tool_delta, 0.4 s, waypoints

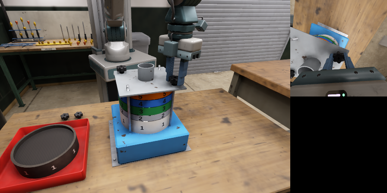R 91 188 434, -1 100 0, 67 0 -74, 33. Base. Camera 461, 0 50 87, 100 -1 0

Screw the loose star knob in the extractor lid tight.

R500500500500500609467 B500500500
